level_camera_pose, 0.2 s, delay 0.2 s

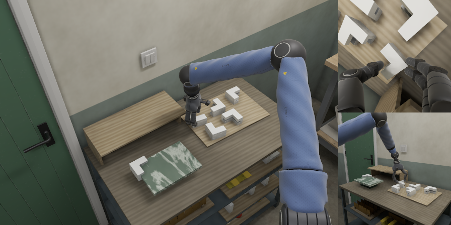R 87 1230 1203, 10 98 19, -39 21 -90, 56, tips 0 -40 176, 15 38 178, -15 38 178. Base. Camera 1305, -3 71 71, 100 4 0
R522807551510598519461521410056t500500500i500500500m500500500 B500500500

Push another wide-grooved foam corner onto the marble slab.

R522810551510598519461521410056
